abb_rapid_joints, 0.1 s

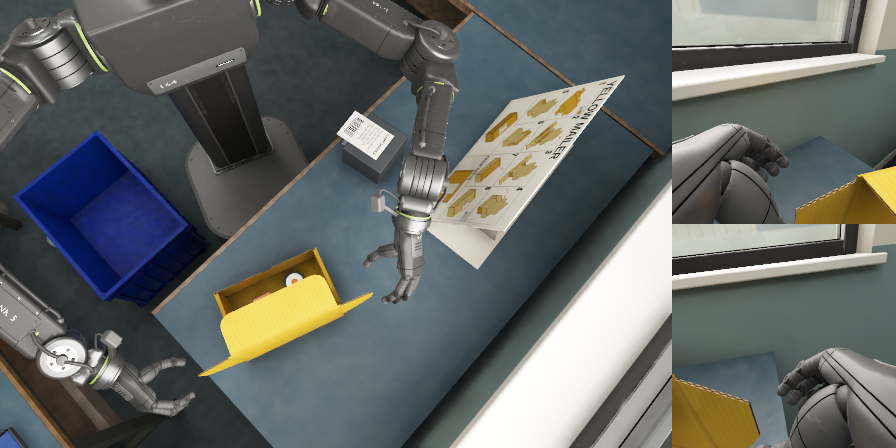R joints 113 46 -145 80 16 16 149, 647 -242 189, 7 71 -70, 99 -11 0, 46, tips 13 10 104, 18 69 106, 3 69 106, -11 68 102, -23 71 92. L joints 62 47 -54 94 69 -49 56, 634 149 242, 9 -66 -75, -100 -7 -6, 58, tips 13 -4 104, 18 -75 106, 4 -75 105, -11 -75 102, -23 -77 91. Torso joints 725. Base. Camera 704 27 1045, -24 11 -96, 41 91 1
T_ROB_R: MoveAbsJ [113.4,46.4,-145.3,80.3,16.3,16.2,148.8], vmax, fine, tool0;
T_ROB_R: g_MoveTo 46.1;
T_ROB_R: Set_thumb [12.7,10.0,104.3];
T_ROB_R: Set_index [17.6,68.7,105.6];
T_ROB_R: Set_middle [3.2,68.8,105.6];
T_ROB_R: Set_ring [-11.1,68.5,102.4];
T_ROB_R: Set_little [-23.1,70.5,91.9];
T_ROB_L: MoveAbsJ [62.3,47.4,-54.2,93.7,69.3,-49.2,56.3], vmax, fine, tool0;
T_ROB_L: g_MoveTo 58.4;
T_ROB_L: Set_thumb [12.7,-3.9,104.3];
T_ROB_L: Set_index [17.7,-74.7,105.6];
T_ROB_L: Set_middle [3.6,-75.1,105.3];
T_ROB_L: Set_ring [-10.6,-74.8,102.2];
T_ROB_L: Set_little [-22.8,-76.6,91.1];
Set_torso [724.7];
Set_base [0.0,0.0,0.0];

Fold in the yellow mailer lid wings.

T_ROB_R: MoveAbsJ [112.9,45.9,-144.9,80.3,16.5,15.4,148.9], vmax, fine, tool0;
T_ROB_R: g_MoveTo 46.2;
T_ROB_R: Set_thumb [12.9,9.6,105.2];
T_ROB_R: Set_index [17.6,68.6,105.5];
T_ROB_R: Set_middle [3.2,68.9,105.6];
T_ROB_R: Set_ring [-11.0,67.9,102.4];
T_ROB_R: Set_little [-22.8,71.1,91.2];
T_ROB_L: MoveAbsJ [58.2,46.6,-53.7,86.8,75.2,-44.1,49.9], vmax, fine, tool0;
T_ROB_L: Set_thumb [13.0,-3.5,104.5];
T_ROB_L: Set_index [18.0,-75.4,105.4];
T_ROB_L: Set_middle [3.4,-75.1,104.9];
T_ROB_L: Set_ring [-10.6,-75.4,102.3];
T_ROB_L: Set_little [-22.8,-76.6,91.3];
Set_base [0.1,0.0,0.0];
